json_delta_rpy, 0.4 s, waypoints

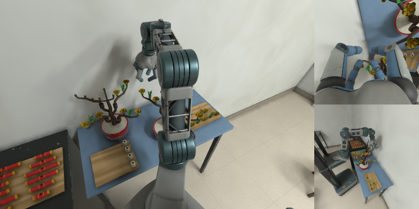R 535 -340 335, 30 -6 -95, -23 96 -13, 41, tips 0 -30 157, 30 0 157, 0 30 157, -30 0 157. Base. Head -45 44. Camera -2 105 791, 51 -51 -69, -71 -71 0

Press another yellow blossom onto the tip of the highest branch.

{"arm": {"position": {"x": -92.6, "y": -91.7, "z": -29.3}, "rotation": {"roll": 8.6, "pitch": 4.5, "yaw": -24.1}, "thumb": {"thumb_x": 0.0, "thumb_y": 0.6, "thumb_z": -0.1}, "index": {"index_x": 0.0, "index_y": 0.0, "index_z": 1.0}, "middle": {"middle_x": 0.0, "middle_y": 0.1, "middle_z": -0.1}, "ring": {"ring_x": -0.5, "ring_y": 0.0, "ring_z": 0.0}}}
